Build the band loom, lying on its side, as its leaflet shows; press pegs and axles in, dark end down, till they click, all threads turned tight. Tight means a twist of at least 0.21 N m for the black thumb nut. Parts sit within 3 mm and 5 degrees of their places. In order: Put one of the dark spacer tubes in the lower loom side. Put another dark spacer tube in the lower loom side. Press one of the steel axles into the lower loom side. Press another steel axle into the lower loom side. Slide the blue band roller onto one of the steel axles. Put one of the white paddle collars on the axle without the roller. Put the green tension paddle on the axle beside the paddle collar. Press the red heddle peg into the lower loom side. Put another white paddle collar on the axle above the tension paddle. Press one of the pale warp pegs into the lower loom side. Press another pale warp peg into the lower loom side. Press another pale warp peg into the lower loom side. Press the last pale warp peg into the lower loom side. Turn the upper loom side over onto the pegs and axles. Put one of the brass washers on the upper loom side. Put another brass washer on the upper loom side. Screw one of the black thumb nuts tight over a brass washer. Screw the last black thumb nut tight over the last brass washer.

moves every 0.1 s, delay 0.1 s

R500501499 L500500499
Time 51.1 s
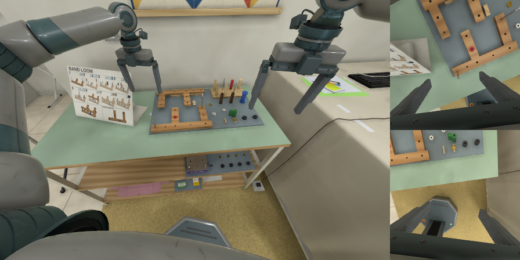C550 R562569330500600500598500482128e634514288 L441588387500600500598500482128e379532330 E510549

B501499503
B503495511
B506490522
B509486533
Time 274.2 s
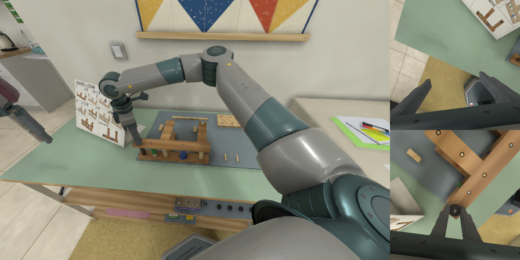C544 R433616351500600500536500407027e517537361 L357587318500600500589500546128e343533235 E472543

R502501499500576500500
R502501499500575500500
R502500499500575500500
R502500499500576500500
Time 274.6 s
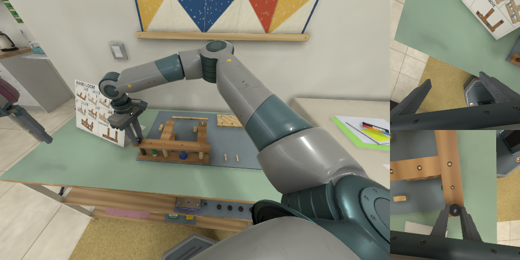C544 R433616351500600500448500415027e517533360 L357587318500600500589500546128e343533235 E472543

R502501499500574500500e497485495
R502501499500567500500
R502501499500556500500
R502500499500543500500
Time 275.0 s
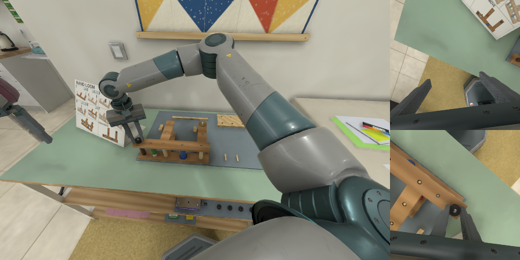C544 R434616352500600500404500472027e516528358 L357587318500600500589500546128e343533235 E472543

R502500498500533500500
R501500498500523500500
R501500498500517500500
hold
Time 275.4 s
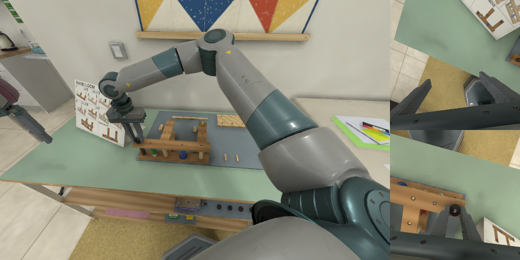C544 R434616351500600500400500503027e516527358 L357587318500600500589500546128e343533235 E472543

hold
R501500499500502500500
hold
hold
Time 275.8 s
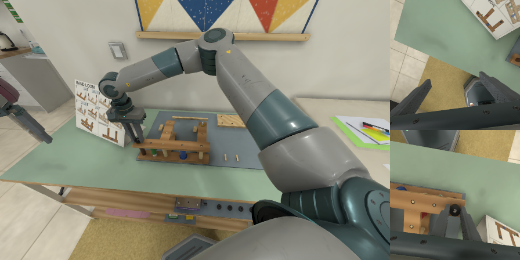C544 R434616351500600500400500508027e516526357 L357587318500600500589500546128e343533235 E472543

R501500498500507500500
R501500498500513500500
R501500498500519500500
R501500498500521500500
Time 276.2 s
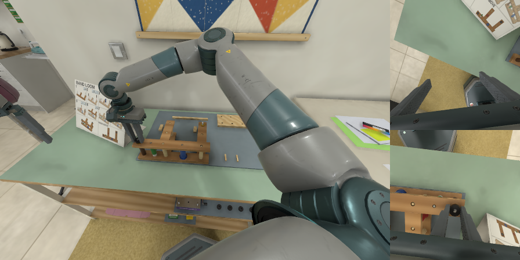C544 R434616351500600500402500518027e515526357 L357587318500600500589500546128e343533235 E472543

R501500498500519500500
R501500499500515500500
R501500499500510500500
hold
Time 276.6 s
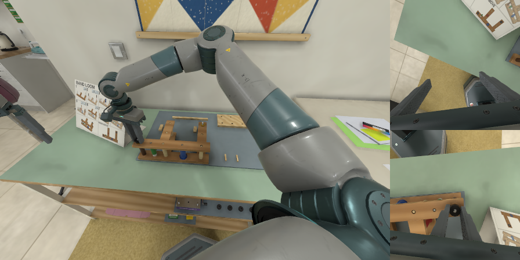C544 R434616351500600500406500533027e515525357 L357587318500600500589500546128e343533235 E472543

hold
hold
hold
R501500499500501500516
hold
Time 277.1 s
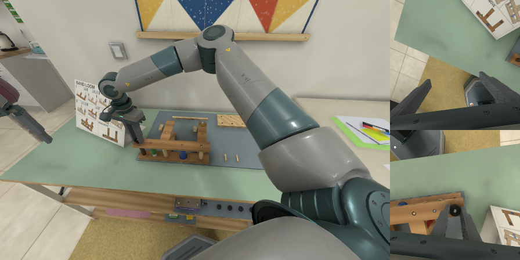C544 R434616351500600500407500536027e515525357 L357587318500600500589500546128e343533235 E472543

hold
hold
R502500500
R502492499
R505482499
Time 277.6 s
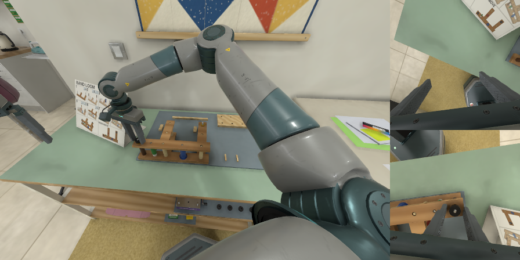C544 R434616351500600500407500537043e515524357 L357587318500600500589500546128e343533235 E472543

R515473499500496500500
R528471499500489500500
R543480498499476500500
R554491498499463500503
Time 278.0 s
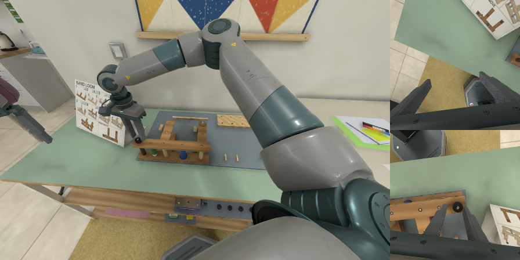C544 R437609351500600501406500533043e519521357 L357587318500600500589500546128e343533235 E472543

R563501498499455500500
R569506498500453500500e566505512
R573508497500453500500
R575508497500453500500
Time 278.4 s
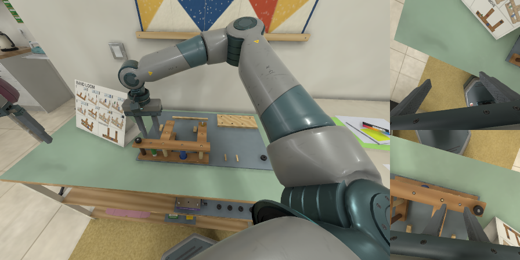C544 R457607351499600500401499485046e543521361 L357587318500600500589500546128e343533235 E472543

R575508496500453499500
R575509497500453499500
R575509497500453499500
R574509497500453499500e574515491
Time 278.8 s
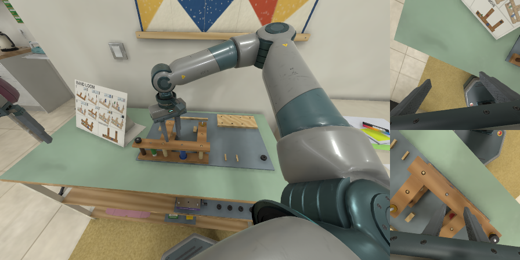C544 R477609350499600501417500444046e560524362 L357587318500600500589500546128e343533235 E472543

R574509497500453499500
R574509497500453499500
R574509496500453499500
R575509496500453499500
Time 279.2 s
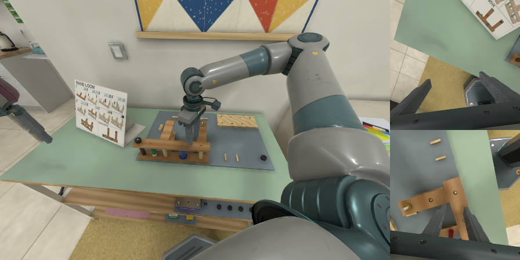C544 R503612349499600501461500408046e590532357 L357587318500600500589500546128e343533235 E472543

R575509497500453499500e577522465
R574509497500453499500
R574509497500453499500
R574508497500453499500
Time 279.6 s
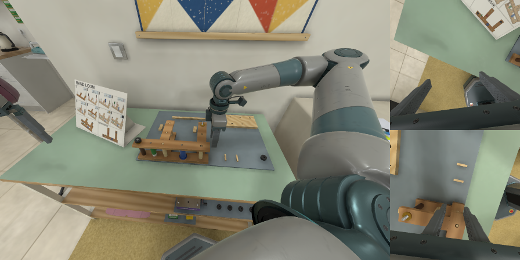C544 R523615348499600500504500400046e608537348 L357587318500600500589500546128e343533235 E472543

R574509496500453499500
R574509496500453499500
R574509496500452499500
R574509497500452499500
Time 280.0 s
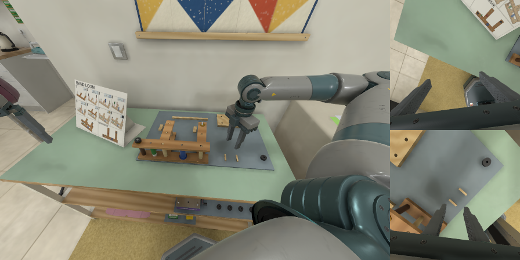C544 R549617347499600500558501418046e635551325 L357587318500600500589500546128e343533235 E472543

R574509497500453499500
R573509497500453499500e536537432
R569510497500453499500
R561513497501455499500
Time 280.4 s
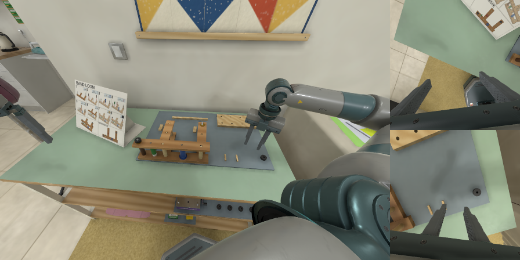C544 R572620347499600500590501457046e648562303 L357587318500600500589500546128e343533236 E472543

R548526498501467499500
R534538499
R520542499500492498500e505507483
R510539499500497499500e502503492
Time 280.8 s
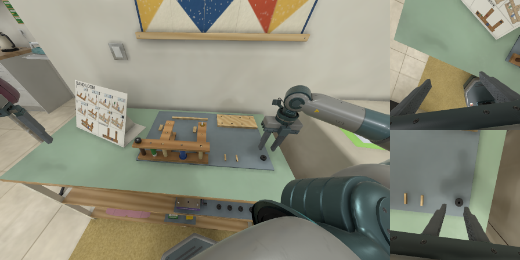C544 R586628346499600500599501490046e651568291 L357587318500600500589500546128e343534236 E472543

R504529500e501502497
R502519500e500501499
R501511499e500501499
hold
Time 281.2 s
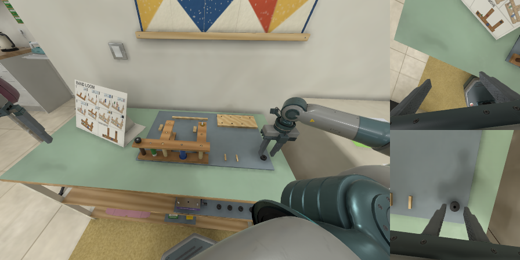C544 R588637346500600500600500492046e652568290 L357587318500600500589500546128e343533236 E472543

hold
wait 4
R499500499
hold
hold
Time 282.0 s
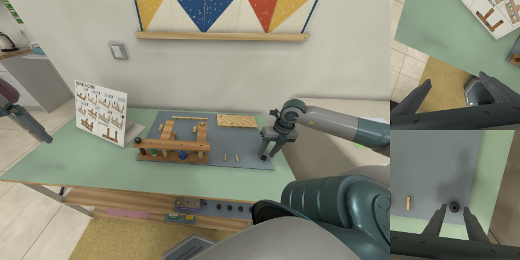C544 R588638346500600500600500492046e652569290 L357587318500600500589500546128e343533236 E472543

hold
hold
R500506499
R500512499
R500517499
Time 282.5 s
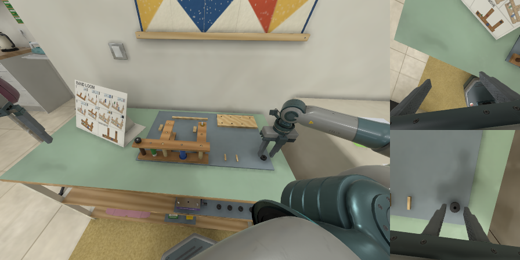C544 R588638346500600500600500492046e652568290 L357587318500600500589500546128e343533236 E472543

R500518499
R500515499
hold
R500505499
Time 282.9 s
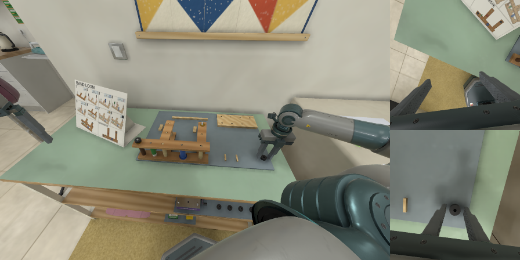C544 R588643346500600500600500492046e652568291 L357587318500600500589500546128e343533236 E472543

hold
hold
R500501499500500500460
R500501499500500500460
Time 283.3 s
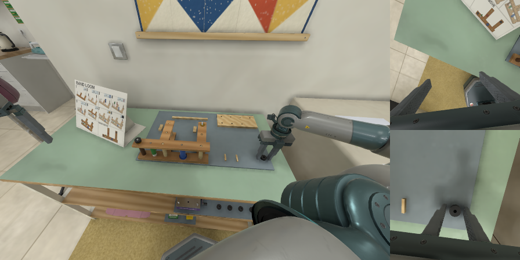C544 R588644346500600500600500492046e652568291 L357587318500600500589500546128e343533236 E472543

R500501499500500500461
hold
R500499499
R499491500
R495482502500499500500e498502505
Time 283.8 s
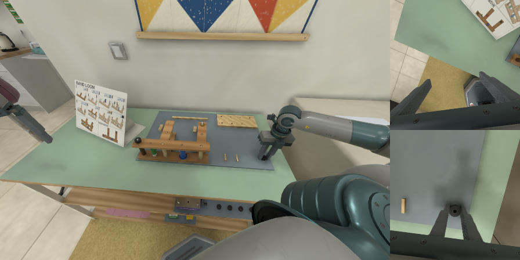C544 R588644346500600500600500492029e652568291 L357587318500600500589500546128e343533236 E472543

R483474507500494500500
R468470513500489500500
R454469520500483499500
R444469524500480500500
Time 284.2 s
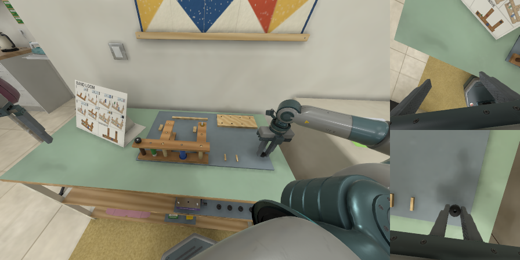C544 R582636349500600500600500498029e649565300 L357587318500600500589500546128e343533236 E472543

R439470527500479500500
R437470527500478501500
R436470528500478501500
R435470528500478501500
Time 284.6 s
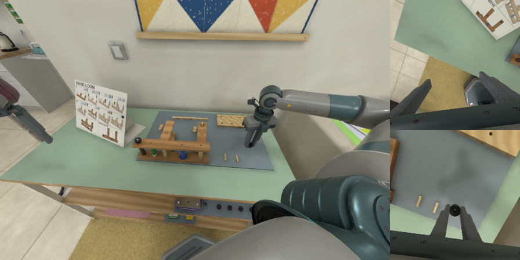C544 R563627357500600500598500521027e637553322 L357587318500600500589500546128e343533236 E472543

R435470528501478501500e447462557
R435470528501478500500
R436470528501478500500
R436470527500478500500
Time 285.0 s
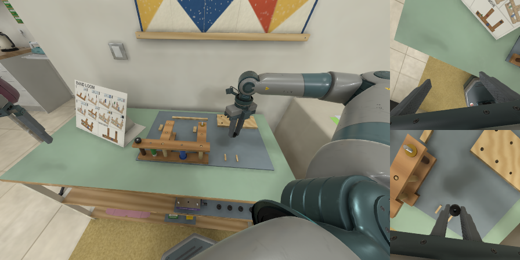C544 R546618365500600500591500541027e625545336 L357587318500600500589500546128e343533235 E472543

R435470527500478501500e440469538
R436470527500478501500e438471534
R438471527501478501500e440474529
R444475524501480501500e445479524
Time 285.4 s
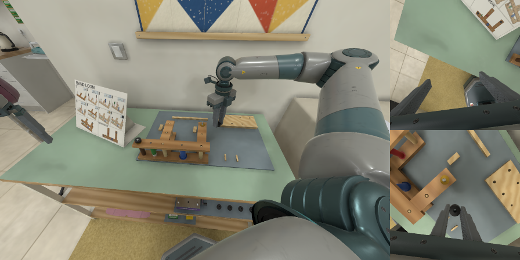C544 R526609374500600499579500562027e606535349 L357587318500600500589500546128e343533235 E472543

R458488518501485501500
R473502511
R487511505
R495512502
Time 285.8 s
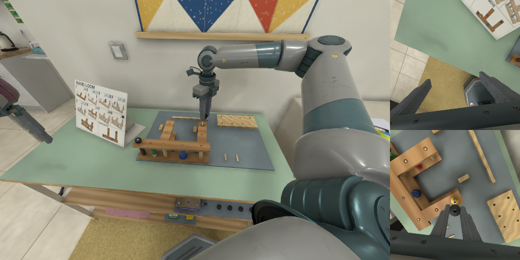C544 R511604381500600499566500575027e592530355 L357587318500600500589500546128e343533235 E472543

R499509500500499500500
hold
hold
hold
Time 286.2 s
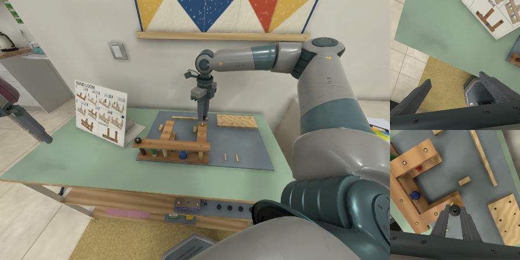C544 R510607382500600500565500576027e590531356 L357587318500600500589500546128e343533235 E472543

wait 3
R501500499
hold
hold
R501505499
R501510499
R501513499
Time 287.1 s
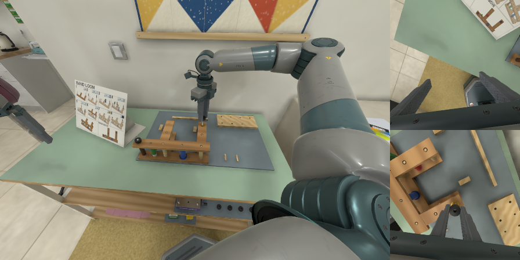C544 R510607382500600499565500576027e590531356 L357587318500600500589500546128e343533235 E472543

R500513499
R500512499501500500500
R500510499
R501507499
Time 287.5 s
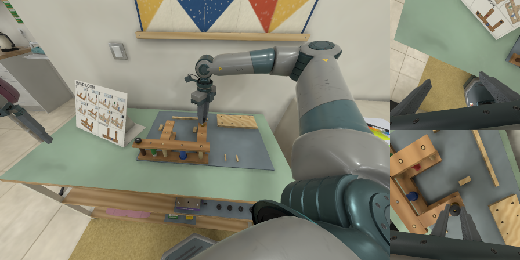C544 R510611382500600500565500576027e590533357 L357587318500600500589500546128e343533235 E472543

R501504499
hold
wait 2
R500503499
R500504499
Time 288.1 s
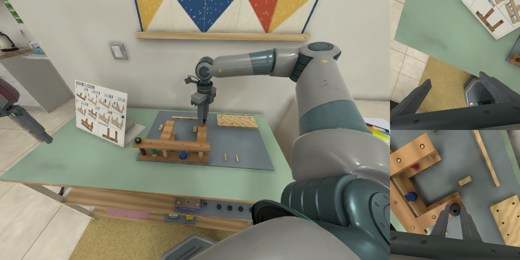C544 R510612382500600500565500576027e590534357 L357587318500600500589500546128e343533235 E472543

R500506499
R501506499500500500517
hold
hold
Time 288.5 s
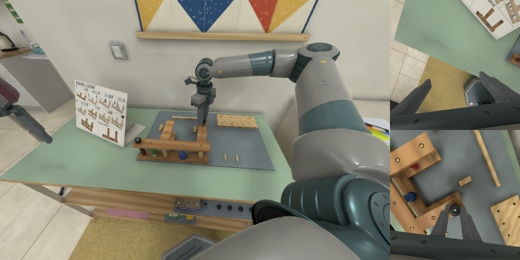C544 R510614382500600500565500576028e590535357 L357587318500600500589500546128e343533235 E472543

hold
hold
R500501499
R500502499
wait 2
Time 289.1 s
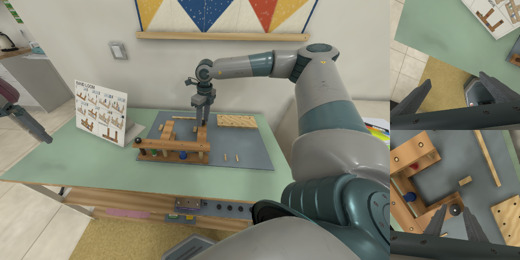C544 R510614382500600500565500576044e590535357 L357587318500600500589500546128e343533235 E472543

hold
hold
hold
R501501499500501500460
R501501500500501500460
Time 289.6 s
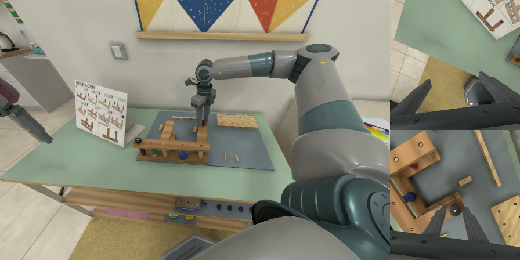C544 R510615382500600500565500576039e590535357 L357587318500600500589500546128e343533235 E472543

R500501499500501500473
hold
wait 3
R500502499500503500500
R501502499500522500500e498497500
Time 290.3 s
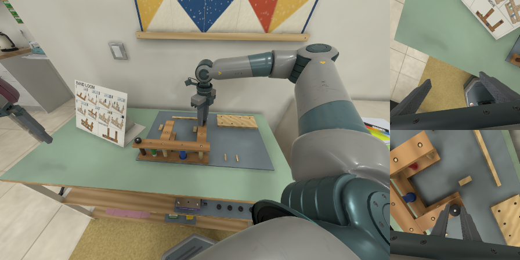C544 R510615382500600500566500575027e590535357 L357587318500600500589500546128e343533235 E472543

R501502499500544501500
R501502499500562501500e499494499
R501502499500571500500
R500502499500574500500
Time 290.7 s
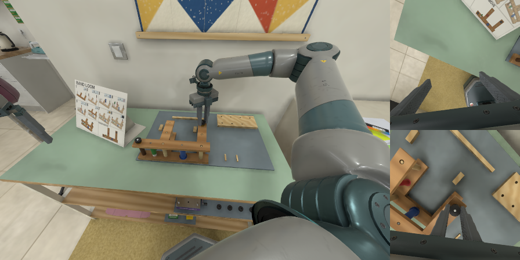C544 R510615382500600500595500531027e590533357 L357587318500600500589500546128e343533235 E472543

R500502499500575500500e499494499
R501502500500575500500
R501502500500575500500e498492499
R501502500500575500500
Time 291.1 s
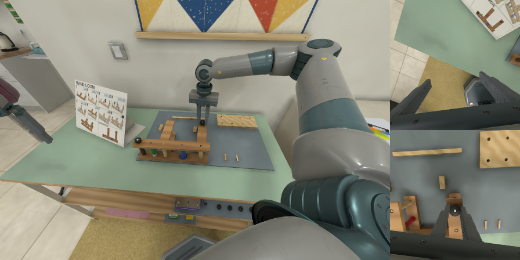C544 R510614382500600500592500462027e590532357 L357587318500600500589500546128e343533235 E472543

R501502499500575500500
R501502499500575500500e497492499
R501502499500575500500
R501502499500575500500
